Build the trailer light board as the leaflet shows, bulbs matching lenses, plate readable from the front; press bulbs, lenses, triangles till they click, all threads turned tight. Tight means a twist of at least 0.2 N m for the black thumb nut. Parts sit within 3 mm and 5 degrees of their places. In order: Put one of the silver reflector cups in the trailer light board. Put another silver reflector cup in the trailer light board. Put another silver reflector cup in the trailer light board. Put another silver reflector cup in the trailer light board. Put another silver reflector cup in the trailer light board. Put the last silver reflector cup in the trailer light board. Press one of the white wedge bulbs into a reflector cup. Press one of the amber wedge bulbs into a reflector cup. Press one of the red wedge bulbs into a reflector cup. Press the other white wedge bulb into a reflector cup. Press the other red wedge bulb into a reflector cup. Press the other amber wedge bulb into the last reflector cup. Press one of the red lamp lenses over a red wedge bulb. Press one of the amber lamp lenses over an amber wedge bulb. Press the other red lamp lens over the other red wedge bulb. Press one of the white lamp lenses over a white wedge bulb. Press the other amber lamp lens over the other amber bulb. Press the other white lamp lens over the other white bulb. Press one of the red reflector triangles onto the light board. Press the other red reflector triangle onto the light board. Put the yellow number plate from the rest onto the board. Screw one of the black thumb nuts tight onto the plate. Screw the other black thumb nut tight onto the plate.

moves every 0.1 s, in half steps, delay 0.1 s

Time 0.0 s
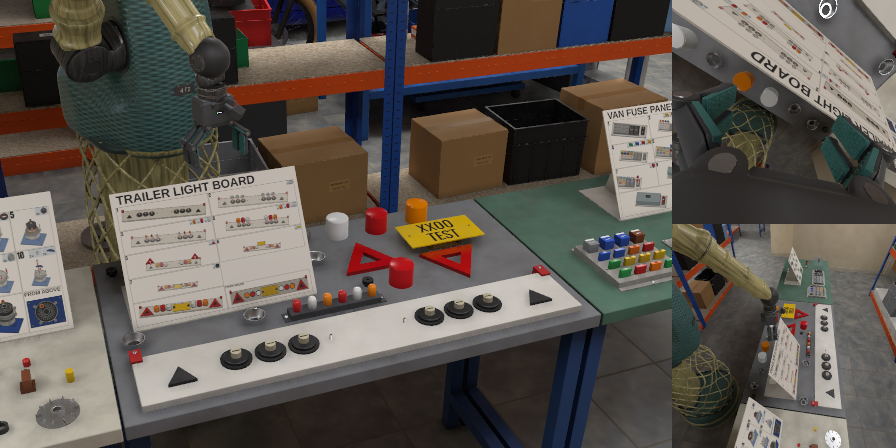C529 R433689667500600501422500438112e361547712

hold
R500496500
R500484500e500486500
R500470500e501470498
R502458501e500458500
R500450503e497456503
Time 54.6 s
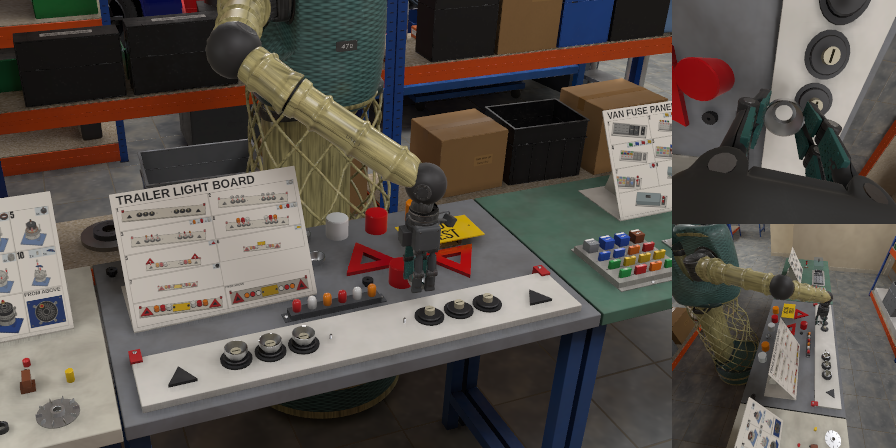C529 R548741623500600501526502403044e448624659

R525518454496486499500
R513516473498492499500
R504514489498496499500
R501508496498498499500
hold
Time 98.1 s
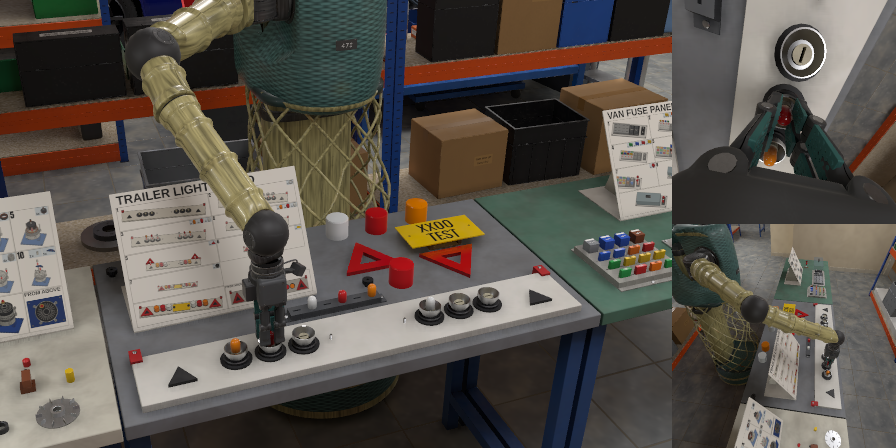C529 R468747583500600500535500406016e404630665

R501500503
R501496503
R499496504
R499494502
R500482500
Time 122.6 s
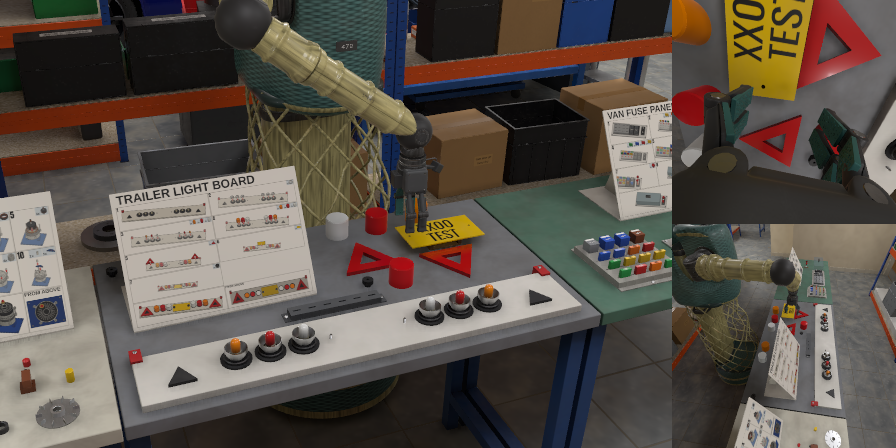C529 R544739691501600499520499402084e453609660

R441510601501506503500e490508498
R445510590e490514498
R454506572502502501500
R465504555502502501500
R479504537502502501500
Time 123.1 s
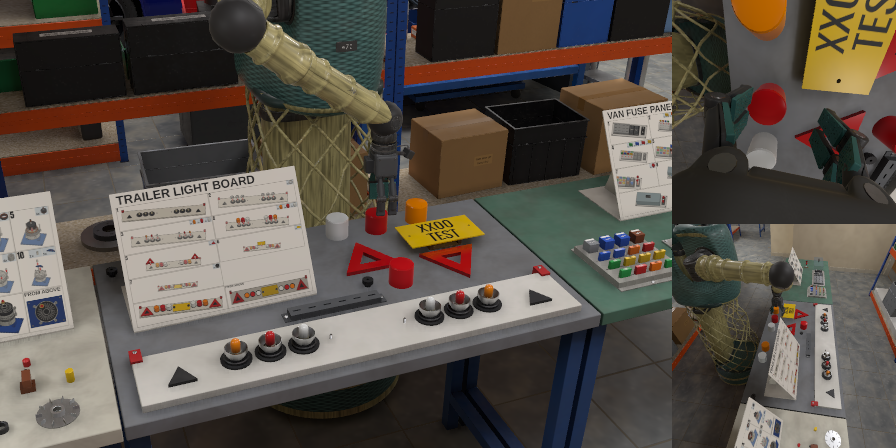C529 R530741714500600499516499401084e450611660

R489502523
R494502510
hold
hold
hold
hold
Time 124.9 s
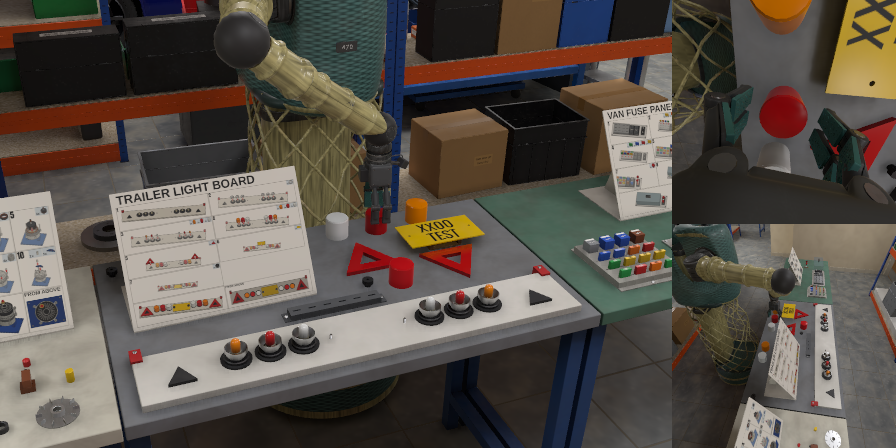C529 R527751718500600500515500401084e453620659

R500510500
hold
hold
hold
R500500500500500500461
hold
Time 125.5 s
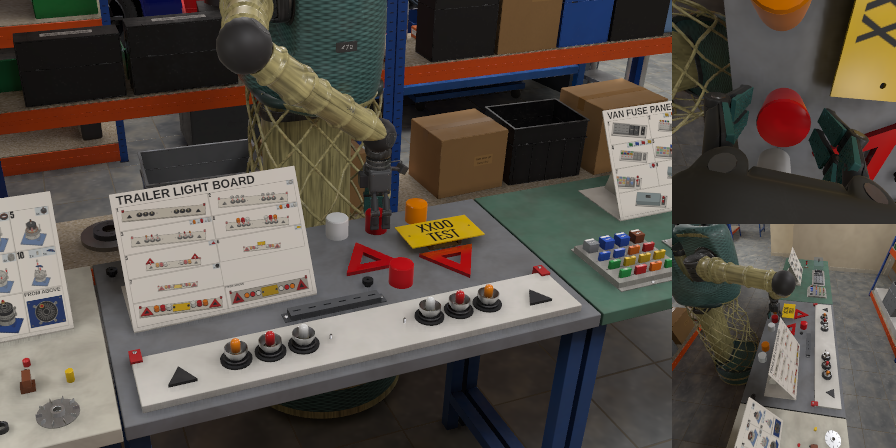C529 R527753718500600500515500401084e453622659

hold
hold
hold
hold
R502490501
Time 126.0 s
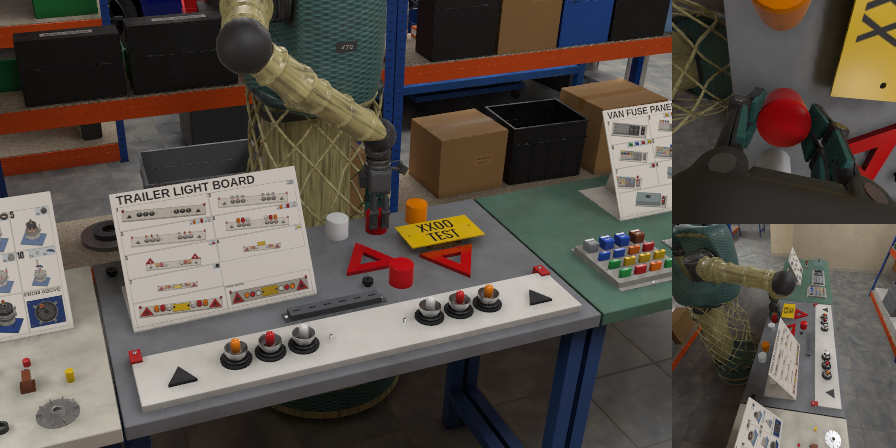C529 R527754718500600500515500401057e453622659

R503474499
R505456487e488462502
R513444468500498500500e483450504
R524444440500496500500e484442507
R536452415499494502500e481452505
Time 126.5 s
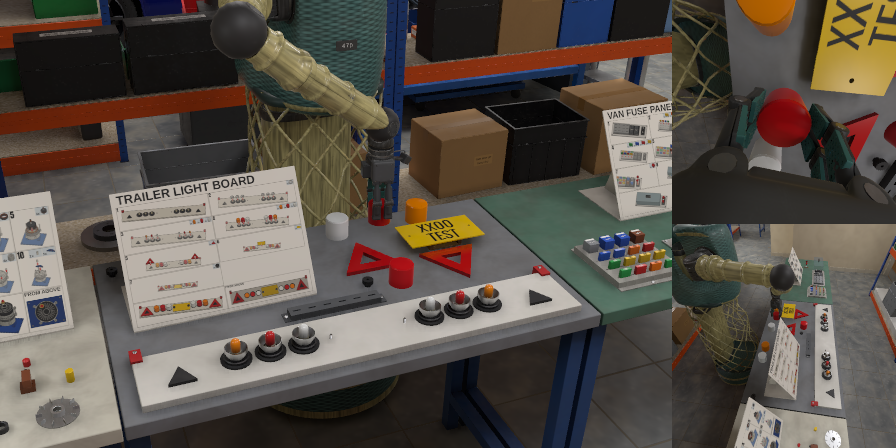C529 R529743713500600500516500401057e451614660

R544460395499492502500e485464505
R547470387500492500500e494474504
R548476385500494500500e499488502
R548480384498494499500e502498501
R550484384498492499500e509506499
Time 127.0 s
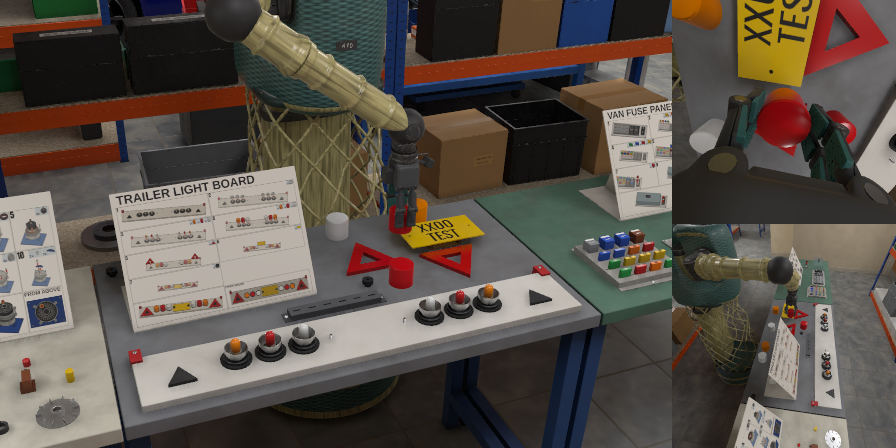C529 R542734684499600501523501403057e448605661

R550486384498492499500e518512498
R552488385498494499500e522518498
R552492385498494499500e527524498
R554496386496492499500e538532498
R552500385496492499500e541534499
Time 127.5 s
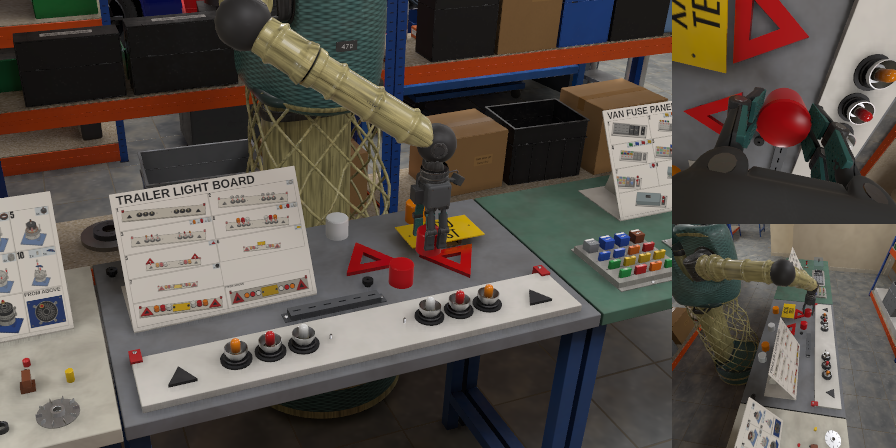C529 R556731652499600501530501405057e453610660

R546504394e543538500
R539506406498496499500e542536502
R533510423e544534502
R524512439496496499500e533530502
R518510455e523522503
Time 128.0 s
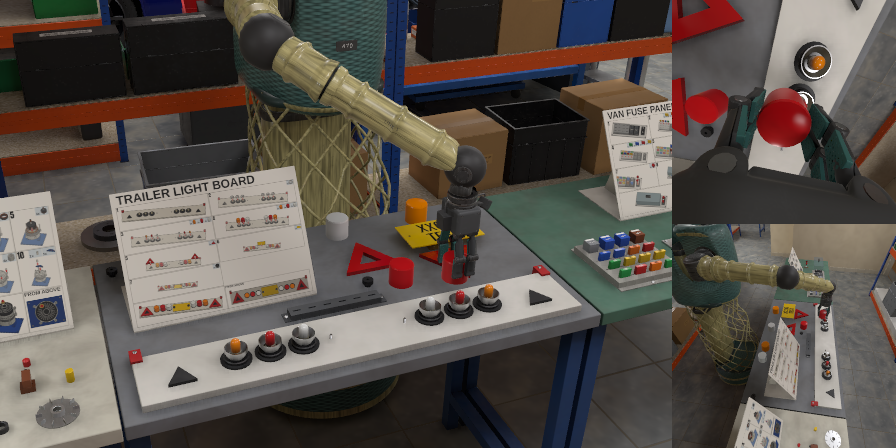C529 R567732626500600501534501406057e465620660

R509508471
R506504485
hold
R501500503499500502500
hold
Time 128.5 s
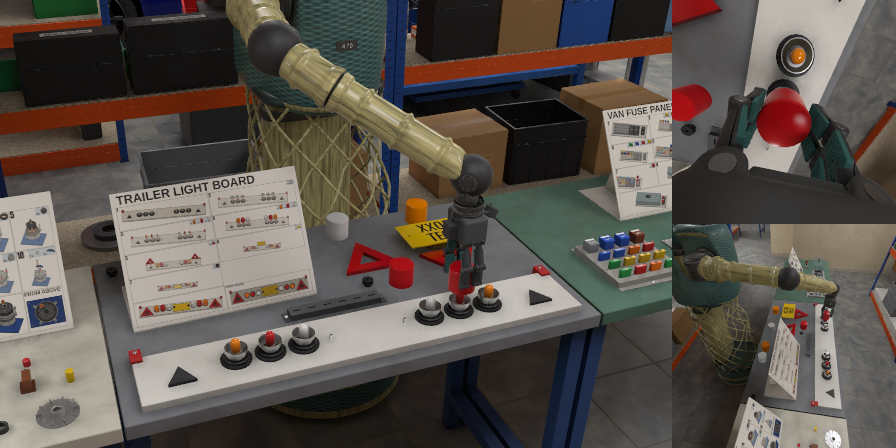C529 R569734620500600500535500406057e469624661

hold
R498516499
R497532501
R499544502
R500544500e506530500
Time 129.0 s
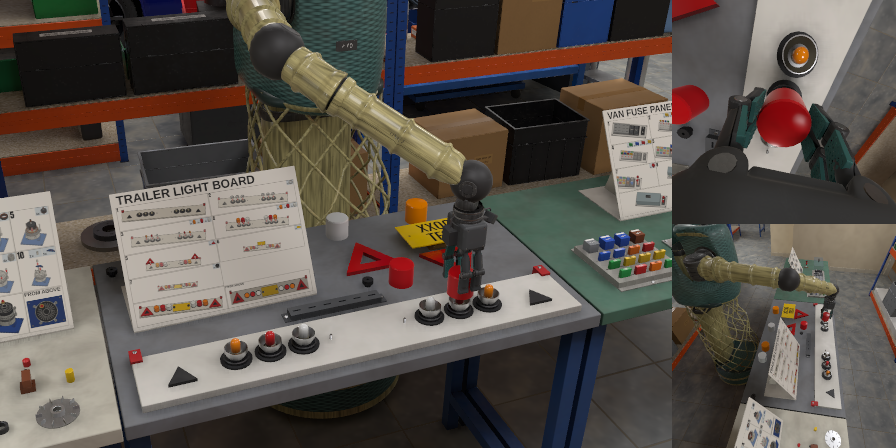C529 R569738620500600500535500406057e470626661

R499538502e502530501
R499530502
R500528500
R502528501
R499524502
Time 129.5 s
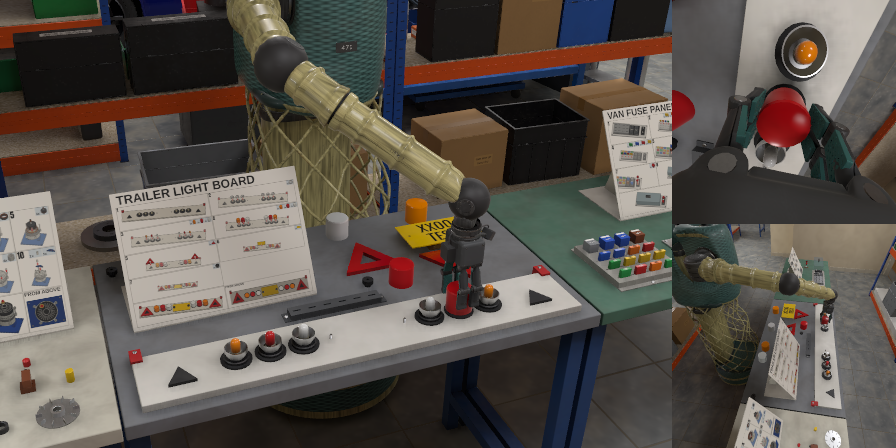C529 R569748620500600500535500406057e472633662

R499524502
R499526502
hold
hold
R500512500
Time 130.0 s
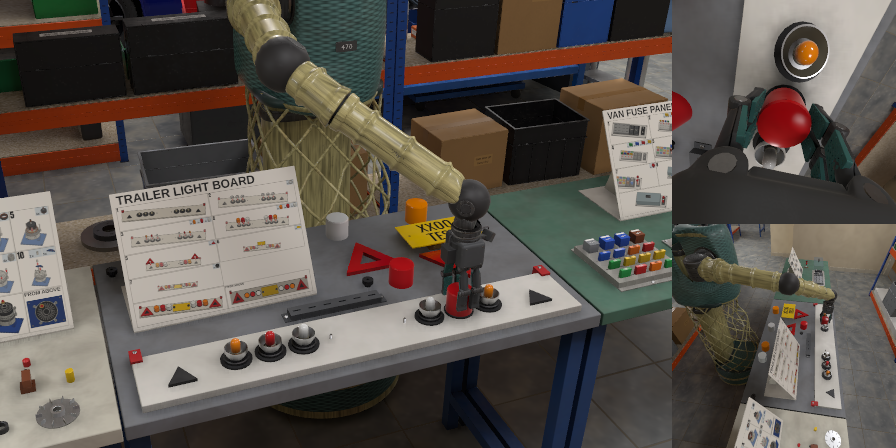C529 R569748620500600499535499406057e473633662

R500502500500500500527
R500500500
hold
hold
R499494502
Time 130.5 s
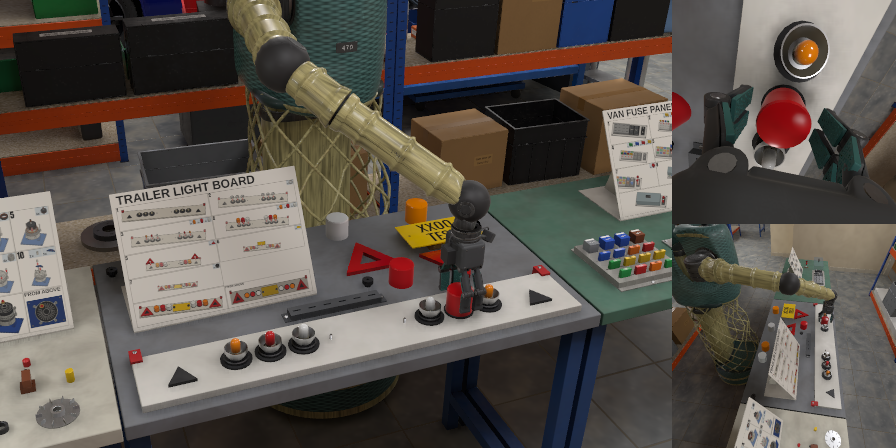C529 R569749620500600499535499406084e473633662

R498482499
R500466500
R500454511e484476496
R498452527
R495458552
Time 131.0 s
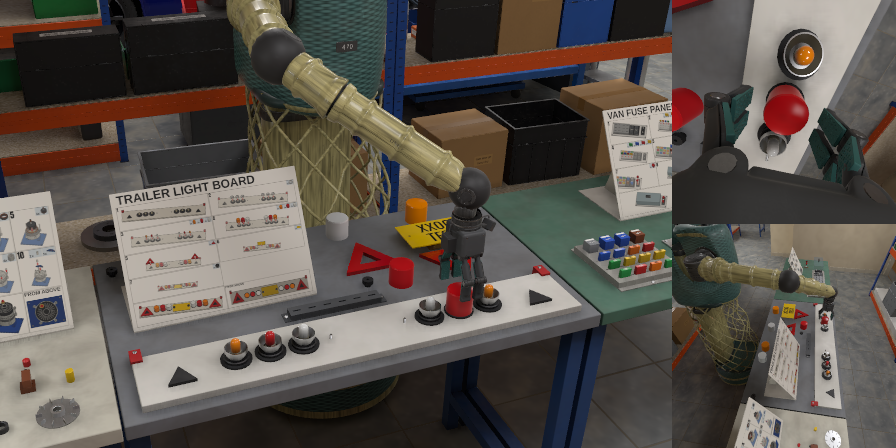C529 R569741622500600499535499406084e470628661

R491468578e471456497
R487478603e473458498
R485486619e478458500
R485494625e488462502
R484500627e497470503
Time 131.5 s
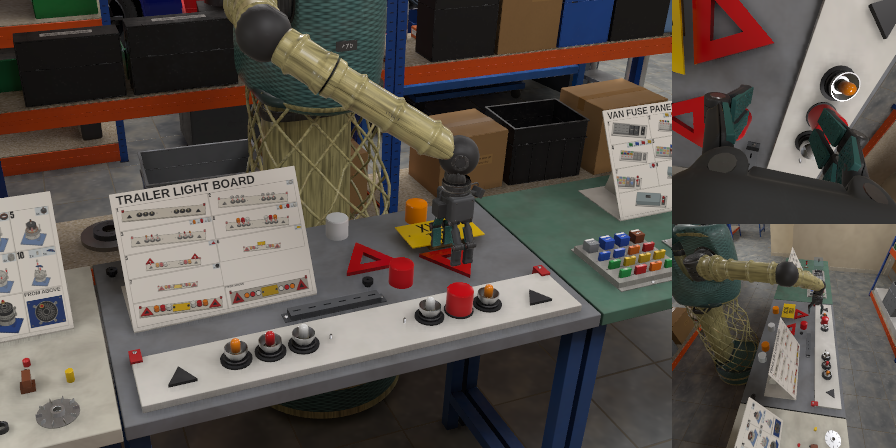C529 R565734647500600498535498406084e463616661

R485504625e497474503
R484508627504500501500e503480503
R484510627e516486504
R486514628e522490504
R489514627e530496505
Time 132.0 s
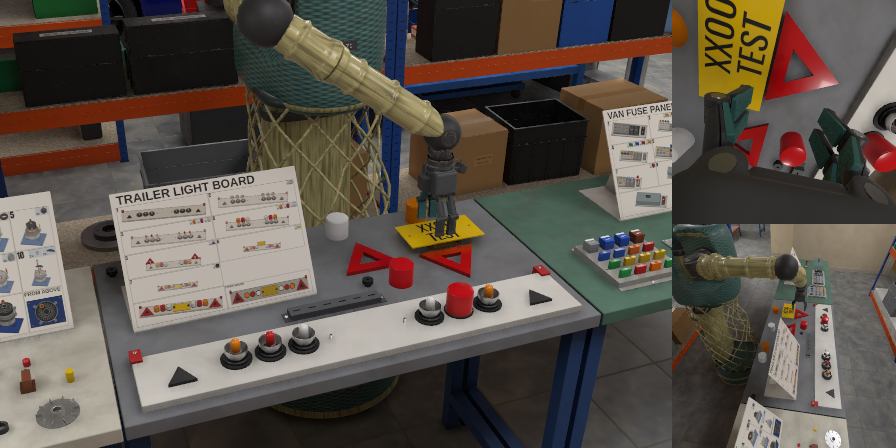C529 R561735681500600499535499406084e464609662

R487514626e535502505
R486514623e540502507
R487514620503500499500e544506509
R490512608e542512508
R491510593502500501500e540512507
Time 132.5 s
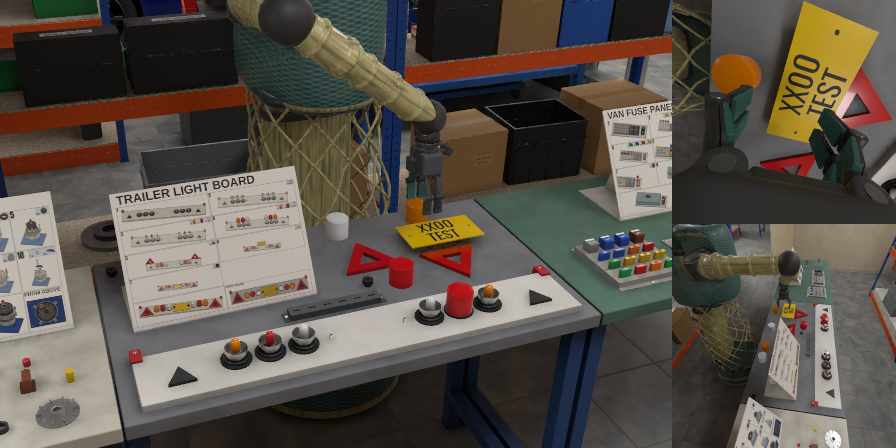C529 R557739715500600499535499406084e475609664

R491510576e536516508
R494506560
R497504540
R499504523
R498502510
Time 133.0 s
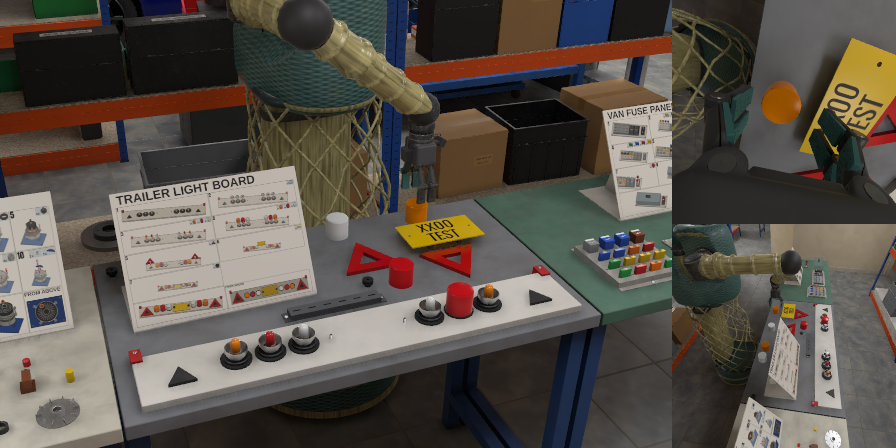C529 R555741731500600499535499406084e484611666

R499500504
hold
hold
R501516498
R499534497e501530496
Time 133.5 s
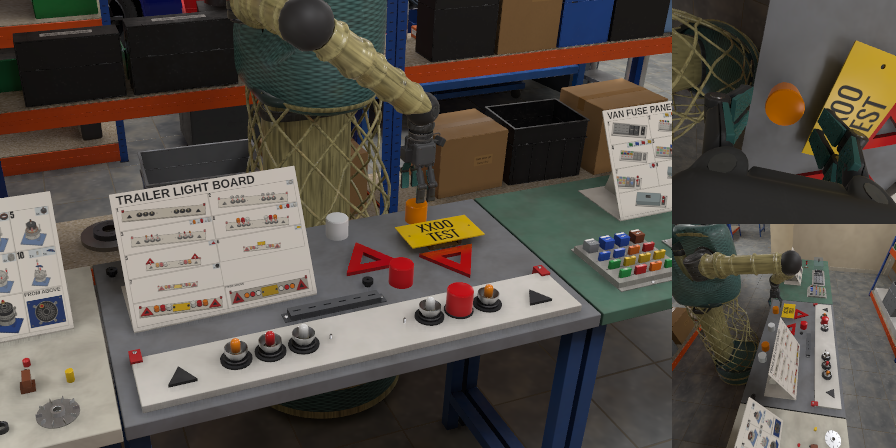C529 R555742732500600500535500406084e485612666

R499546497
R501546498
R500536500
R499522502
R500510500
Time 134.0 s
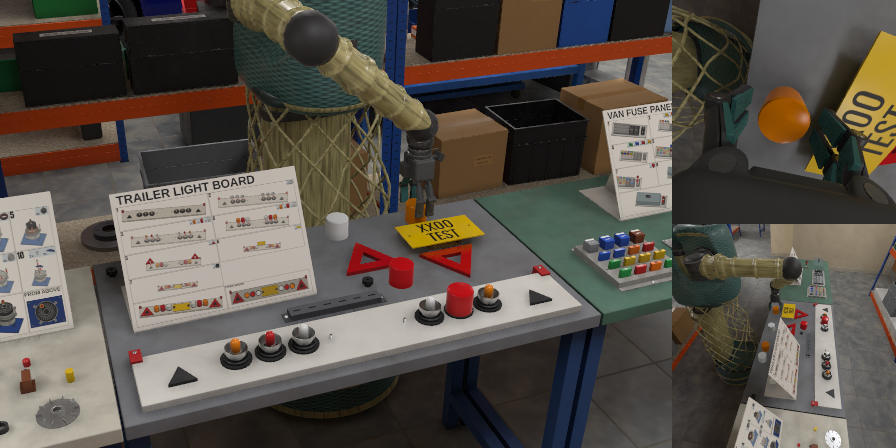C529 R555753732500600500535500406084e487620666

hold
hold
hold
R501498503500500500461
hold
R500500500
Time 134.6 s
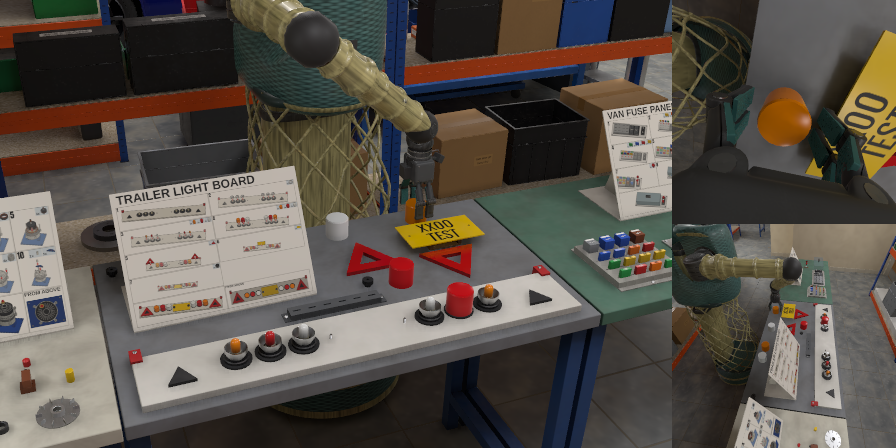C529 R555753732500600500535500406075e488621666

hold
hold
hold
R499490497e491496496
R498474495e484486496
R488460482
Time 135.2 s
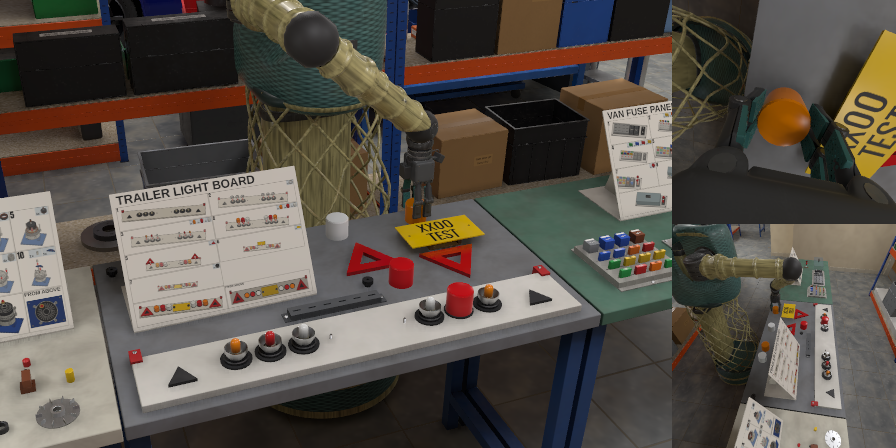C529 R555752732500600500535500406056e487620666

R475452460
R460450433e419444483
R446456408e397448483
R437464393e389452488
R434472390e387460492
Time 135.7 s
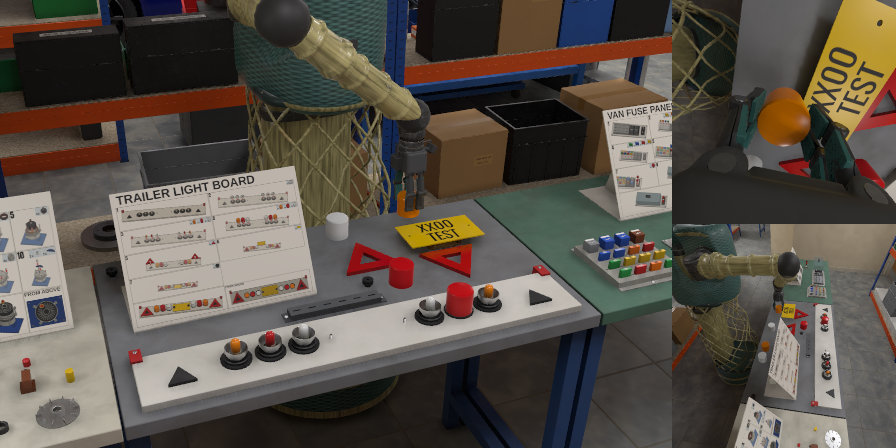C529 R546740717500600500535500406056e470608663

R434476390e389468497
R435482388e394474501
R435486388e403480505
R431486387e406486508
R431486387e408490511
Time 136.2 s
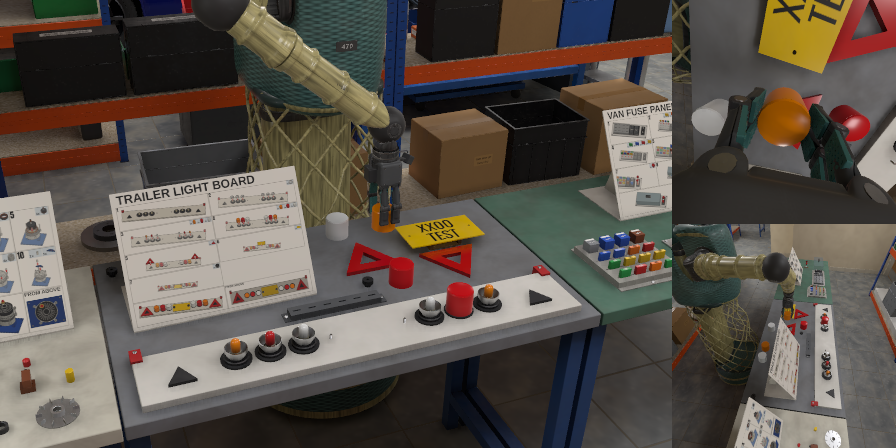C529 R528734687500600501535501406056e439600662

R429488390e413494513
R429488390e421498514
R428490390e425500515
R429492390e434506515
R429492392e438512514
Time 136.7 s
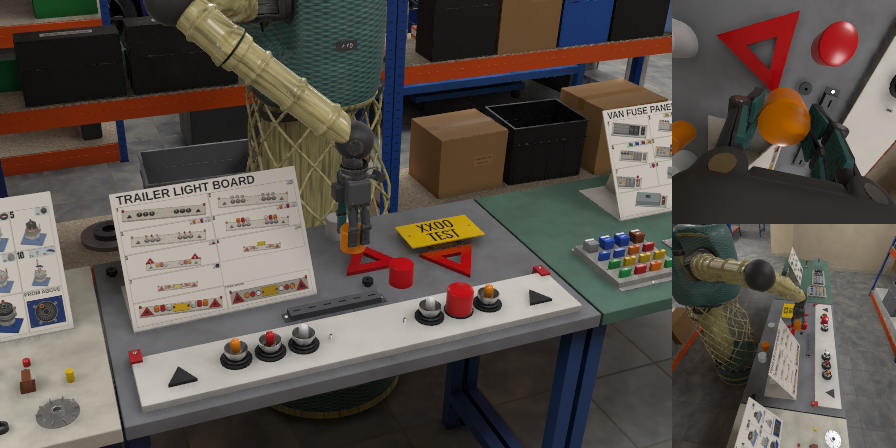C529 R509731656500600501535501406056e415599665

R426494393e443514514
R424496393e452512513
R422498394e459514512
R421498396497500501500e461518511
R420500397e467524508
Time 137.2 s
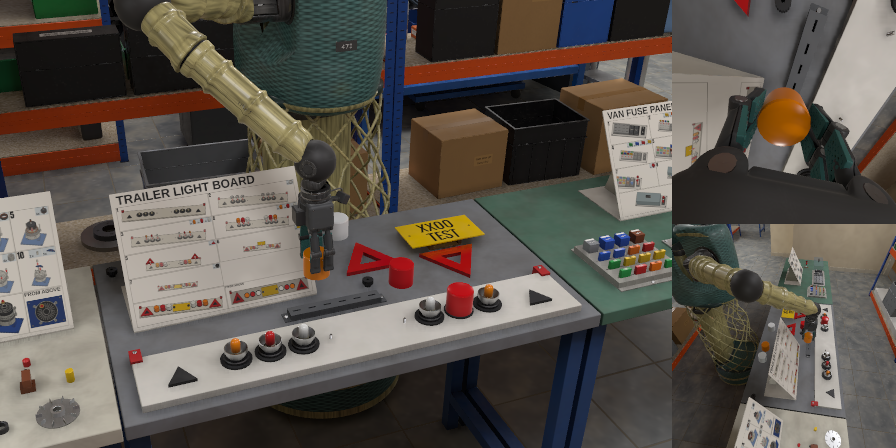C529 R488730626500600501535501406056e400603669

R420502397e474528505
R419504399e484526502
R420504397e492526499
R426506404e500530496
R435506414e505532493
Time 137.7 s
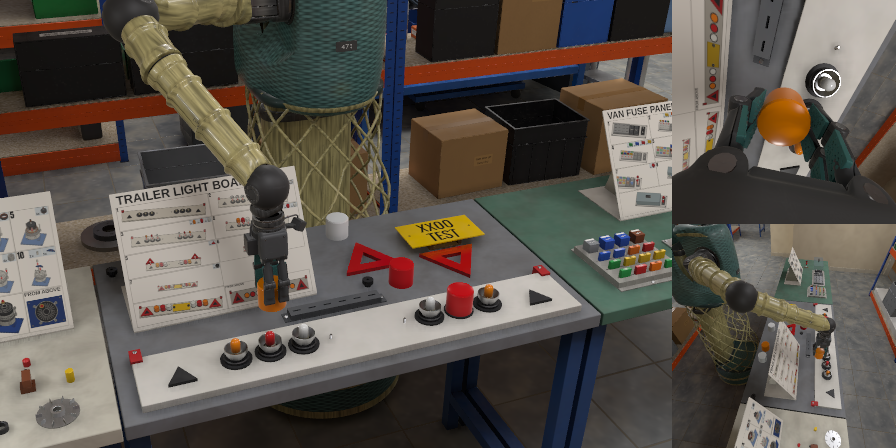C529 R466731597501600501535501406056e394611670

R447508427
R461508441
R474508457
R485506473
R493502486
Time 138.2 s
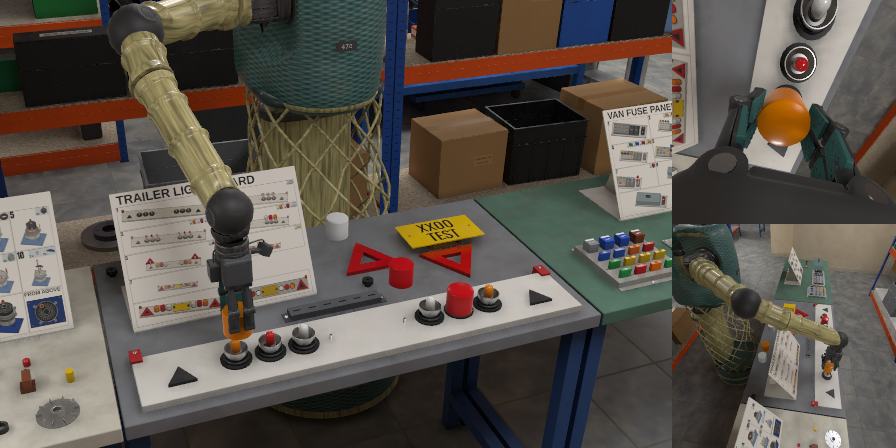C529 R452733578501600501535501406056e397618668

hold
R502498501
hold
hold
hold
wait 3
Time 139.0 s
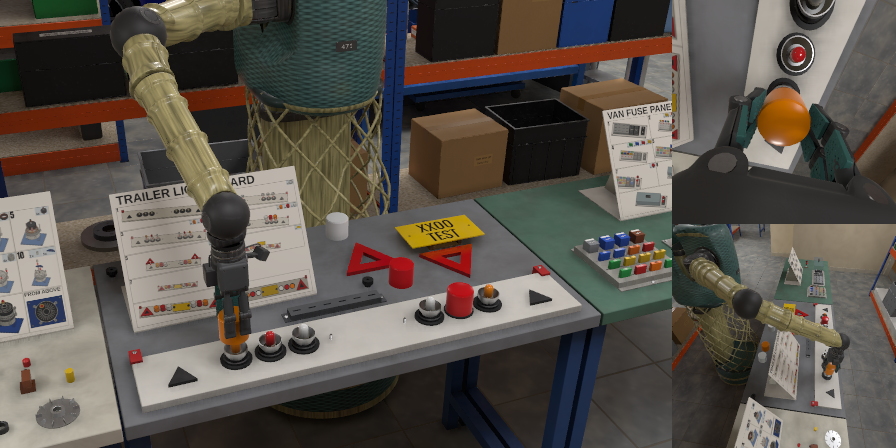C529 R451734576500600500535500406056e398619668

R503514503
R504530506
R502542505
R501544503e509528495
R502536501e506528496
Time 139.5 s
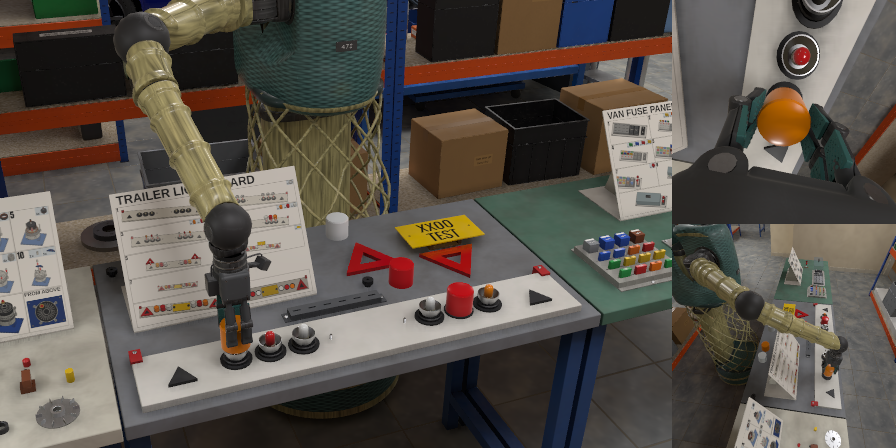C529 R451741577500600500535500406056e399622667

R500528500
R500526500
R501528503
R501524503
R503524503
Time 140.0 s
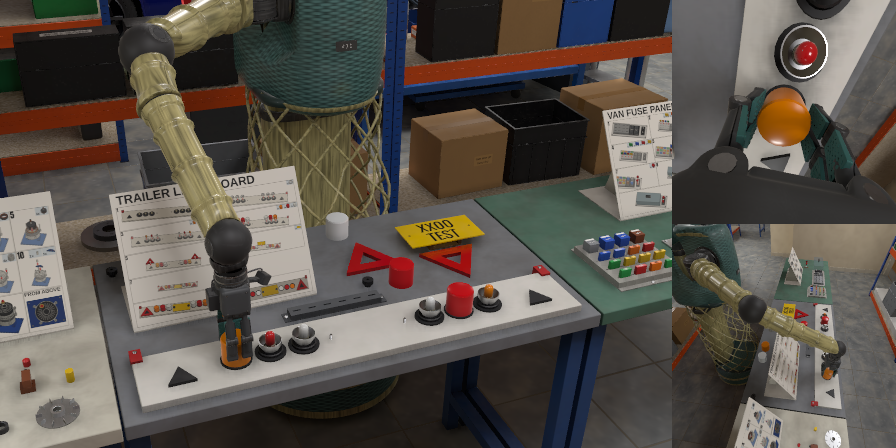C529 R451748576500600500535500406057e401627666

R503526503
hold
hold
R501512503
R501500503500500500528
R501498503
